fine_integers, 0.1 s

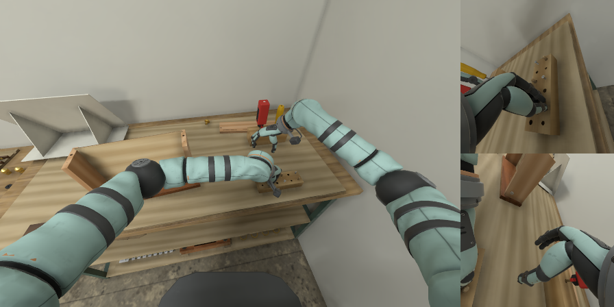R 564 -132 142, 0 0 -100, 43 90 0, 62, tips 12 2 105, 18 76 105, 4 77 105. L 457 -157 57, 0 -1 -100, -71 71 -1, 0, tips 13 -33 105, 18 -46 105, 4 -45 105. Base. Head 0 42. Camera 118 -2 579, 69 0 -73, 0 -100 0
56352,-13206,14199,-6904,-30638,53,6182,1230,223,10465,1752,7646,10535,368,7683,10526,45725,-15697,5687,-12004,29023,-91,24,1309,-3290,10470,1760,-4621,10543,351,-4527,10539,0,0,0,-14,7325

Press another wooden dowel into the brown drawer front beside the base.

56352,-13190,14204,-6903,-30640,66,6174,1236,137,10488,1801,7693,10519,369,7670,10525,45722,-15701,5685,-12005,29024,-92,0,1280,-3918,10287,1771,-4280,10462,358,-4210,10474,0,3,-1,-14,7325
